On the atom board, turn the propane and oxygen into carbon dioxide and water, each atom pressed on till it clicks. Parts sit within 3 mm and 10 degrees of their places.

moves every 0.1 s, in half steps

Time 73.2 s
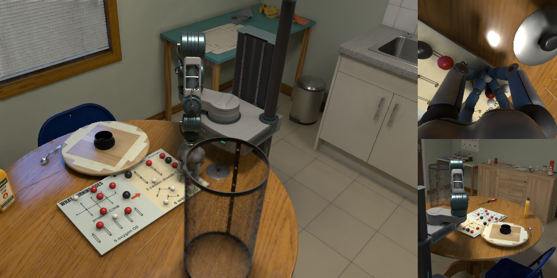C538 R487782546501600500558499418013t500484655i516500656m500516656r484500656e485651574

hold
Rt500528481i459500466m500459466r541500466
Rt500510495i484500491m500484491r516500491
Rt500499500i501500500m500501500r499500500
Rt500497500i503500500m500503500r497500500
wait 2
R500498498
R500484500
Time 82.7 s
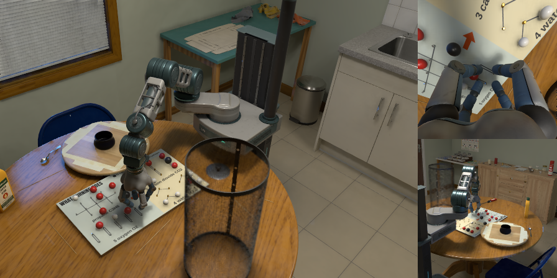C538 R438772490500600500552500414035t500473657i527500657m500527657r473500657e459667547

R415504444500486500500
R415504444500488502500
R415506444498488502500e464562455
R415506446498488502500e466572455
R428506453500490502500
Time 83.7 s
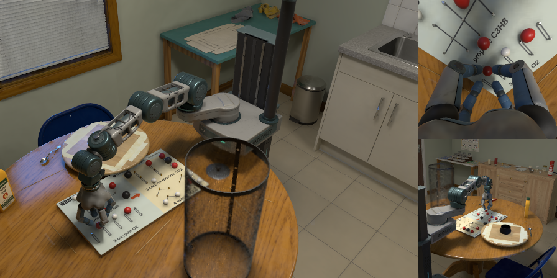C538 R408774471500600500565500424035t500473657i527500657m500527657r473500657e446690529

R498516500
R496530501
R498534500
R500530500t500505500i496500500m500495500r504500500
R502518500
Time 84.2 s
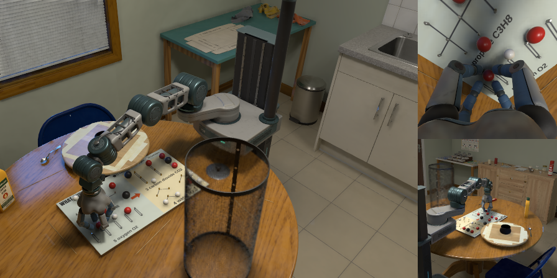C538 R407780471500600500565500424034t500474657i527500657m500527658r473500657e446694528

R500510500t500505500i496500500m500495500r504500500
Rt500505500i496500500m500495500r504500500
Rt500504500i496500500m500495500r504500500
Rt500499500i496500500m500499500r504500500
R500498500t500504498i495500498m500493497r505500498
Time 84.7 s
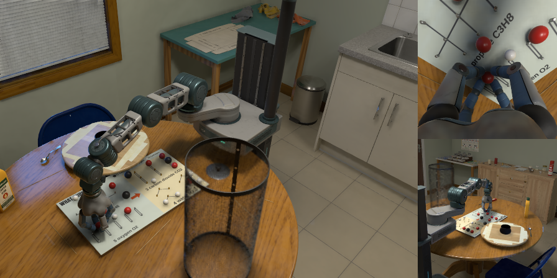C538 R407781471500600500565500424024t500479658i522500658m500522658r478500657e446695528

R500486500t500512494i484500492m500482491r515500492
R500472502t500519490i474500485m500472484r525500485
R505464507t500520489i472500482m500470481r527500483
R515464510t500514493i480500489m500478488r519500490
R531474521500498500500t500513494i481500490r518500491
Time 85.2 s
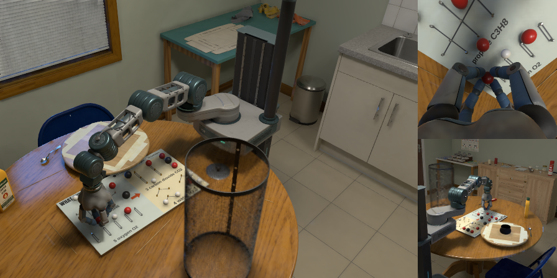C538 R408775472500600500565500424021t500481657i520500657m500520657r481500656e446689530

R550486535m500479489
R567490552500498500500e524444556
R580492560500496498500t500514493i480500489m500477488r519500489
R586494565500496498500t500516492i477500487m500475486r522500488
R588496563500496498500t500518490i474500484m500472483r525500485
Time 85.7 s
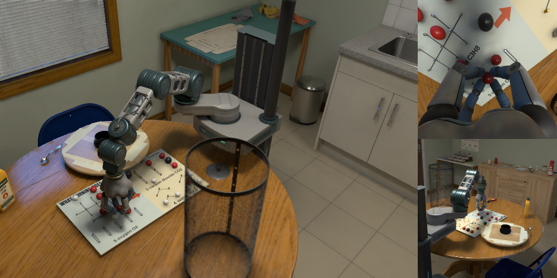C538 R426772485499600500567500425021t500481657i520500657m500520657r480500656e454673543

R588498563500496498500i473500483m500471482r526500484
R586500563500496498500
R584504562502496498500i473500484
R586506563502496500500
R586506565502496500500t500516492i476500486m500474485r522500487e542472542
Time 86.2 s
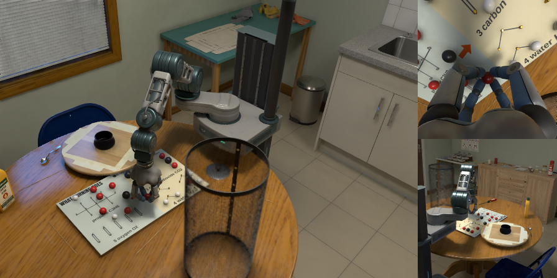C538 R450773502499600499569500428020t500481656i520500657m500520657r481500656e465661556

R582506562500496498500t500513494i480500489m500477488r519500490
R566506550
R548506533502498498500t500515492i477500487m500475485r522500488
R524504517t500514493i479500488m500476487r520500489
Rt500513494i481500490m500479488r518500491
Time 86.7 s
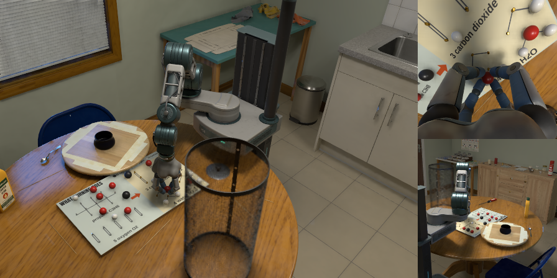C538 R465774513500600500571500429021t500481657i520500657m500520657r481500656e473657562

hold
hold
hold
hold
R500516500t500520489i470500482m500468480r528500482
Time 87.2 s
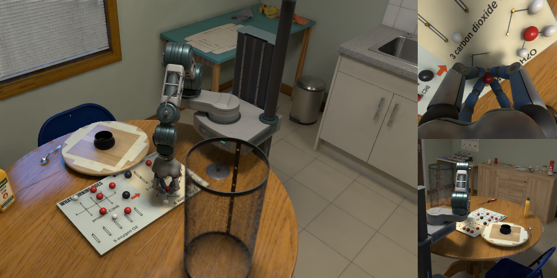C538 R465774513500600500571500429021t500481657i520500657m500520657r480500657e473657562

R500530500t500527483i461500471m500459469r538500472
R500530500i460500470m500458468r539500471
R500522500t500527483
R500520500
R500522500
